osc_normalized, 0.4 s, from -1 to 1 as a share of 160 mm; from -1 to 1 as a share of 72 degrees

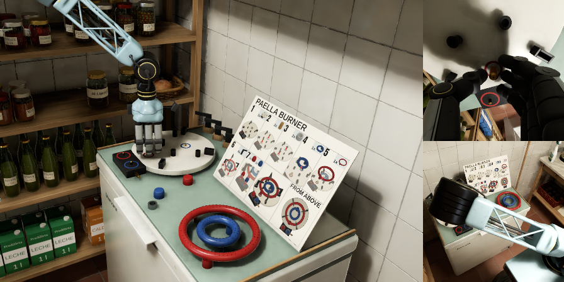R 673 260 928, 0 -1 -100, -38 -92 1, 22, tips 0 -22 176, 30 16 177, 0 23 179, -30 17 177. Base. Camera 119 -906 1623, 51 73 -46, 83 -55 5

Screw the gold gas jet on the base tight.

[0.002, -0.002, -0.001, -0.001, 0.000, 0.532, 0.66, 0.000, 0.000, 0.000, 0.000, 0.014, 0.005, 0.000, -0.007, -0.004, 0.000, 0.007, 0.001, 0.000, 0.000, 0.000]
